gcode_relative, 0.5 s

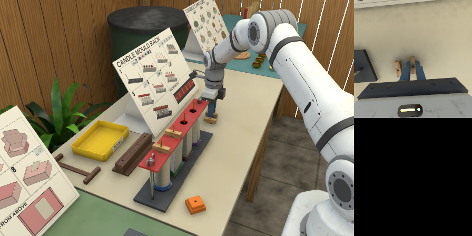R 563 -466 19, -1 0 -100, 10 -99 0, 14. Base. Camera 150 509 686, 42 -72 -55, -86 -51 1

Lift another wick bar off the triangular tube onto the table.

G91 G1 X-0.1 Y-0.2 Z-0.5 A0.2 B-0.2 C0.0 S24.6
